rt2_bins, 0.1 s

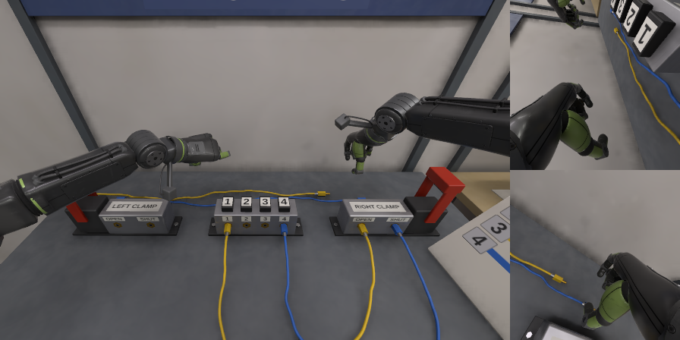R 632 -281 147, -6 0 -100, 100 -4 -6, 33, tips 16 13 113, 16 78 110, 6 44 74, -10 40 66, -21 39 59. L 661 133 149, 71 5 -70, -20 97 -14, 34, tips 16 -11 116, 16 -77 109, 7 -43 74, -10 -40 66, -21 -39 59. Base. Head 0 37. Camera 111 -1 532, 79 0 -61, 0 -100 0

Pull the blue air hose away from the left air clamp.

0 128 128 126 128 128 128 202 128 132 128 128 126 128 128 128 128 128 128 128 128 128 128 126 130 128 122 134 140 196 129 124 128 128 129 128 128 128 128 128 128 128 128 128 128 128 128 128 128 128
